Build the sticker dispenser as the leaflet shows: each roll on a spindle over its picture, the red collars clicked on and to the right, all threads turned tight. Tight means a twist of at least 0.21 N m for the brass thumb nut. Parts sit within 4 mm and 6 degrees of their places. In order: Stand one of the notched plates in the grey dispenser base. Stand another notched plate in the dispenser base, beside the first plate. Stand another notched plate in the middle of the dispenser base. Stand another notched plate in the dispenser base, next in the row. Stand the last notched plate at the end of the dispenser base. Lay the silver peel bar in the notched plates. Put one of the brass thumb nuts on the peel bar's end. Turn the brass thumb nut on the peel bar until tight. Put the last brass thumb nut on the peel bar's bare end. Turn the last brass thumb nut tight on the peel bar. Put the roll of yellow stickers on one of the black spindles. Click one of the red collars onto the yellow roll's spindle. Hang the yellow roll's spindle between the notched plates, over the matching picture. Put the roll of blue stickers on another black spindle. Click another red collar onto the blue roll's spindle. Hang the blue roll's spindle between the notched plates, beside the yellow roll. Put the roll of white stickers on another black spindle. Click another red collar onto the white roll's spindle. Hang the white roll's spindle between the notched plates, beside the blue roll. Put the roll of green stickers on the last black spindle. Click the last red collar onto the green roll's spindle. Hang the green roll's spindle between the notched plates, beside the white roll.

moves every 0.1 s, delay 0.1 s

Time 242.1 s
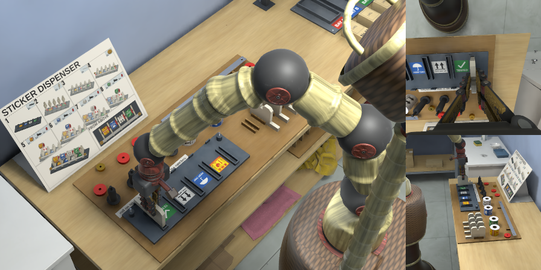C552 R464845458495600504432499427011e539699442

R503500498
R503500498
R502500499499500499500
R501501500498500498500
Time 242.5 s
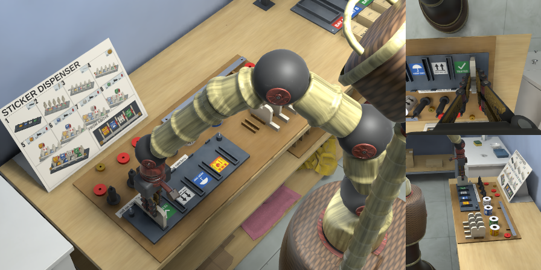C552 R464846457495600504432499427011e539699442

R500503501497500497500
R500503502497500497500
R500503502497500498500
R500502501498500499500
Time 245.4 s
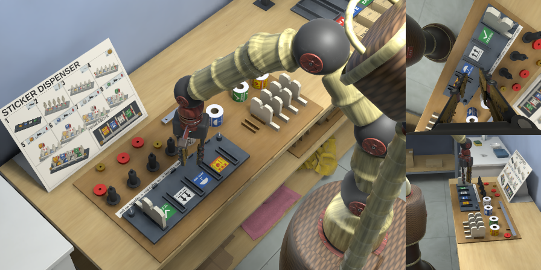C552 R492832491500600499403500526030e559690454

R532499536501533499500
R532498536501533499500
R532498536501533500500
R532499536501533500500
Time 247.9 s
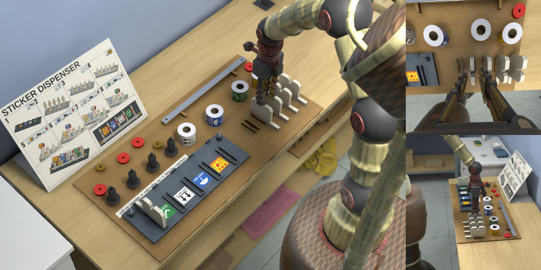C552 R548840555501600500568500573030e576697485

hold
hold
hold
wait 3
R500504498
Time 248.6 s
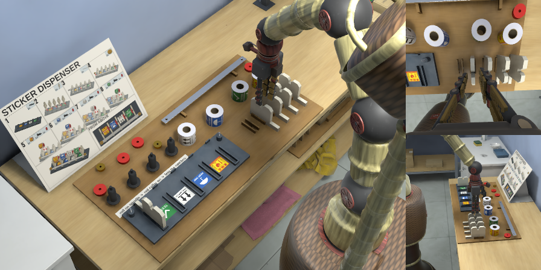C552 R547840555501600500568500574030e576697485

R500510498500500501500
R501518498
R501522499500500500470
R500520499
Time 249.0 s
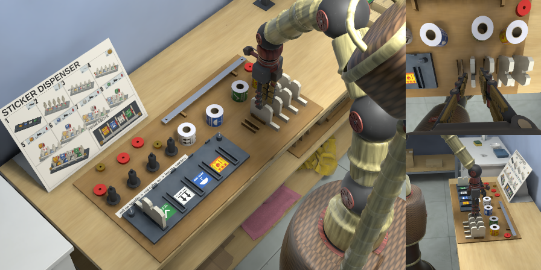C552 R548846555500600499568500574030e575699488

R499513499
R500505498
R501500498
hold
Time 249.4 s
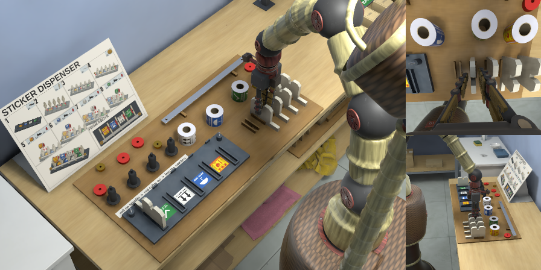C552 R547852554501600499568500574025e573703491

hold
hold
hold
R500492499
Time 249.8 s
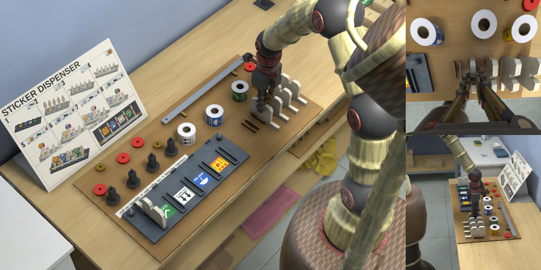C552 R547852555501600499568500574012e573703491

R500483498
R497470494500496500500
R493462489500490500500
R485465480500481500500
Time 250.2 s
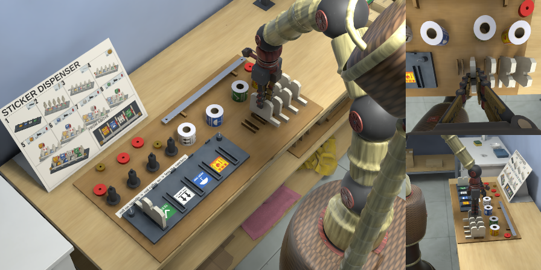C552 R546844554500600500565500576011e575700487

R479476472499472499500
R475488469499468499500
R474496469499467499500
R474499469499467500500
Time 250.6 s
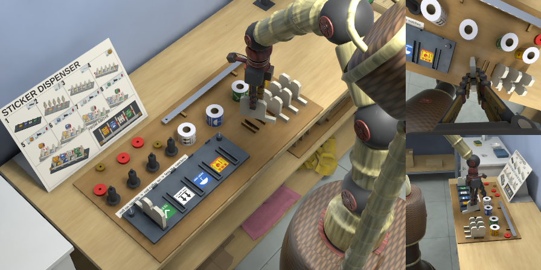C552 R537835543502600500530500596011e574693477

R474499468499467500500
R475498469500467500500
R475498468500467500500
R475498468499467500500
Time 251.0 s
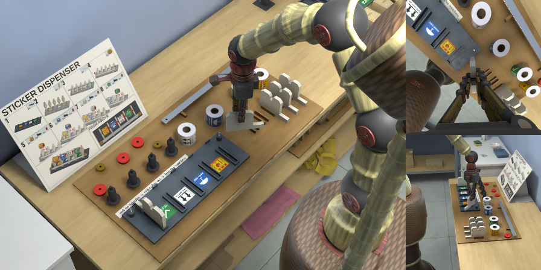C552 R527836530503600501481500598011e570692470

R475498469499467500500
R475499470499467500500
R475499470499467500500
R475499469500467500500
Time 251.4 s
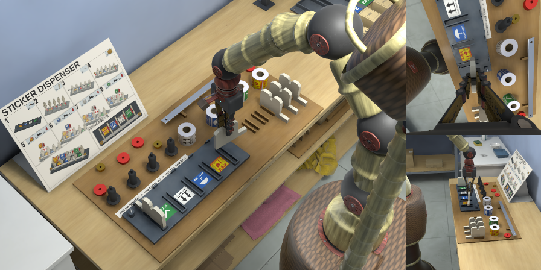C552 R515835517503600501437501578011e566691464

R475499469500467501500
R475498469500468501500
R475498470500468501500
R475498470500467501500
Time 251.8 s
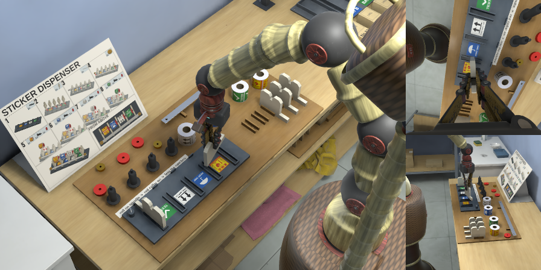C552 R504835504502600503408500540011e563691459

R475499469500467501500
R475499469500467501500
R476498470500467501500
R476498470500467501500
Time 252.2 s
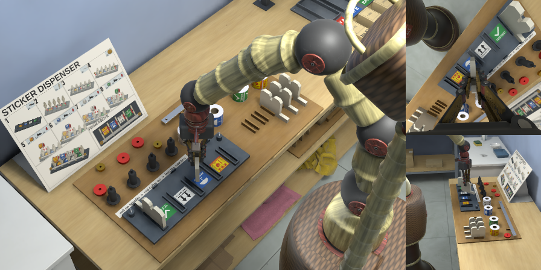C552 R493836491500600505400500492011e559691453

R475498470500468501500
R475498470500468501500
R476500471500468501500
R480507475500472501500
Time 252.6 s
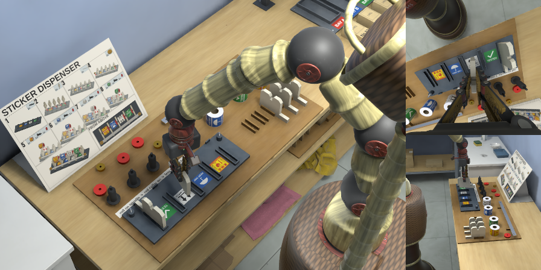C552 R482835478497600504416500447011e555691449

R484514482500479501500
R492517490500488501500
R498515497
R502507500
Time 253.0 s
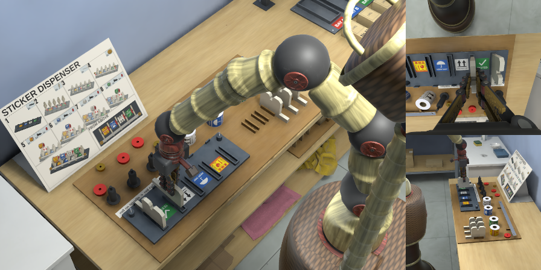C552 R476842471496600504433500426011e548695447

Re491501503
hold
hold
hold
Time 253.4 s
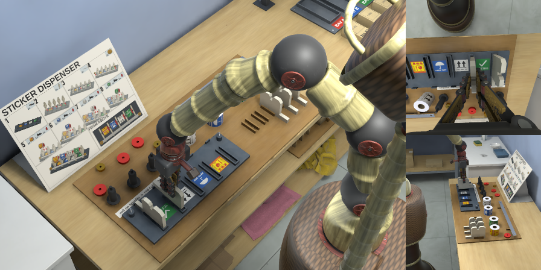C552 R477843471495600503432499426011e547695448

hold
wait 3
R502498501
R503498502
hold
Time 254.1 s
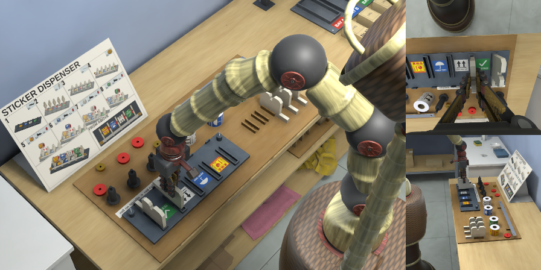C552 R477843471495600504432499426011e547695448

hold
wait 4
R501499500
R502502500
R502503500
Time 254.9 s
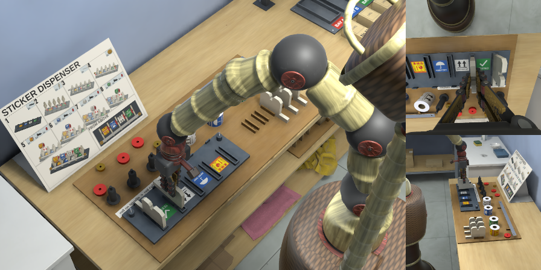C552 R477843472495600504432499426011e547695448

R501503500
hold
R502500501
R503500501
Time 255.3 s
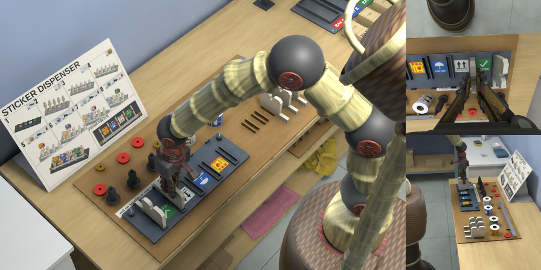C552 R477845472495600503432499426011e546696448

R504500500
R503500498
R503500497
R502500499499500499500
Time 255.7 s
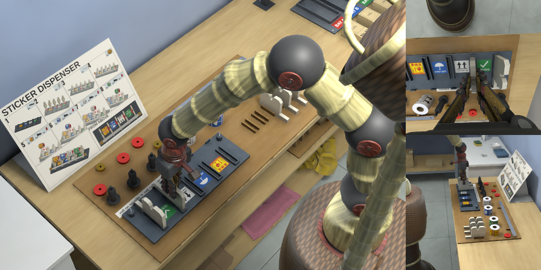C552 R477846472495600503432499427011e546696448

R501501501498500498500
R500503502497500497500
R500503502497500497500
R500503502497500498500
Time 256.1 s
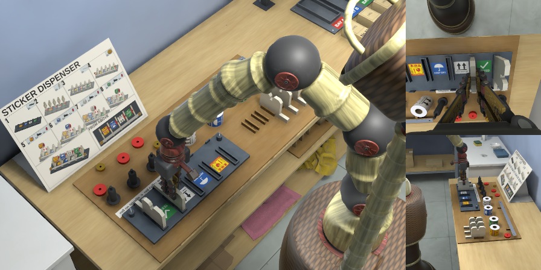C552 R477847472498600501432499427011e544697449

R500502502498500499500
hold
R501499500
hold
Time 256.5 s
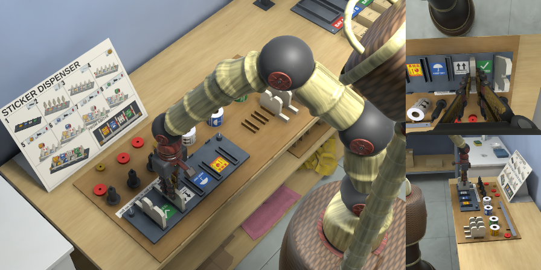C552 R477848472500600498432499427011e542699451

R501499500500500500513
hold
hold
hold
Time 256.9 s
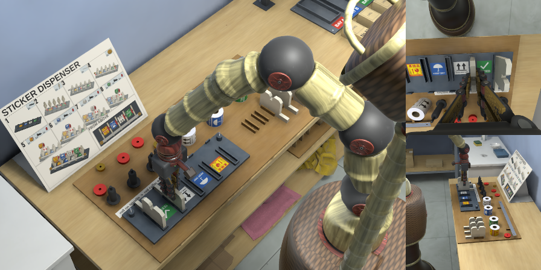C552 R477848472500600499432499427011e542699451

hold
hold
hold
hold
R502492500
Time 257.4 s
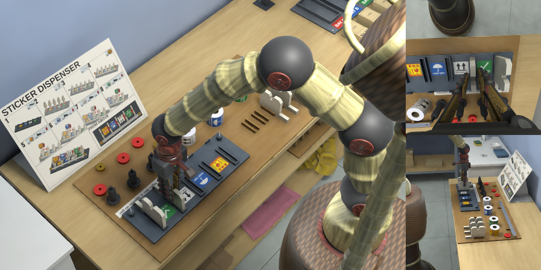C552 R476849472500600498432499427024e542699451

R502483501
R503470503500503500500
R507461507500507500500
R516466517500517500500
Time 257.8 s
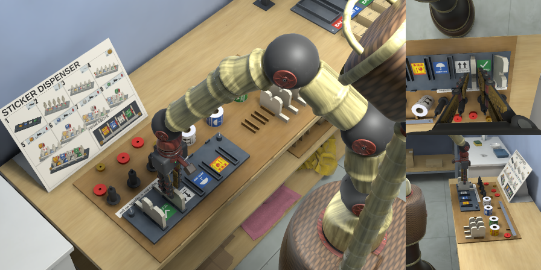C552 R477842473500600498431499428024e545696450

R525477527500526500506
R530489533500532499500
R530496535500533499500
R530499534500533499500
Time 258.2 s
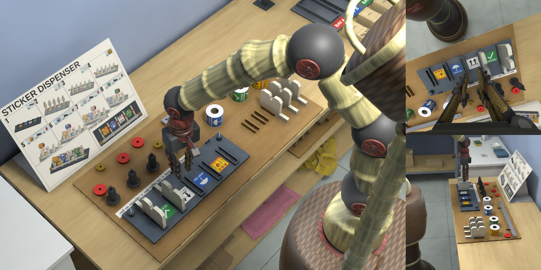C552 R486832482499600499411499455024e556690451

R531499534500533499500
R531498534501533499500
R531499534501533499500
R531499533501534499500
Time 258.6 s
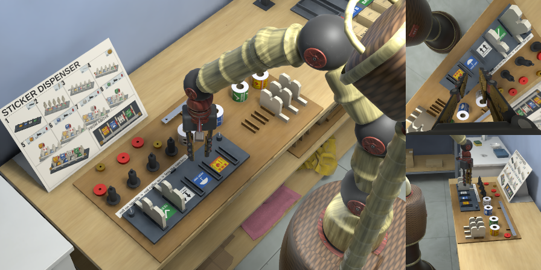C552 R498832497500600498400500501030e561689456

R531499534501534499500
R530499534501533499500
R530499534501533499500
R531499534501533499500
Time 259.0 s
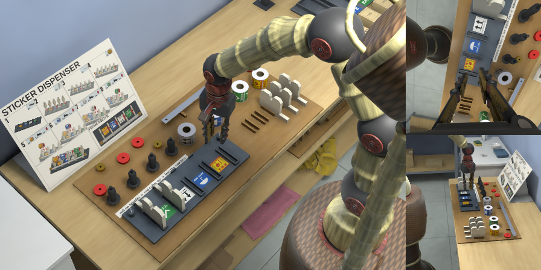C552 R510832511500600499413500548030e566689461

R531499534501533499500
R531499534501533500500
R530499534501533500500
R530499534501533499500
